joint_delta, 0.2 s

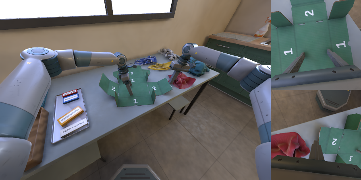R joints 91 41 -88 76 -80 87 -151, 705 -284 56, -2 20 -98, -10 97 20, 0. L joints 98 22 -106 85 -76 65 -25, 670 35 17, 2 -23 -97, -99 -10 0, 100. Torso joints 574. Base. Head 0 43. Camera 135 -2 505, 73 0 -68, 0 -100 0

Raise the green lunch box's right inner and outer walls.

R507494536489572500501504 L490499493498493487499500 T499 B500500500
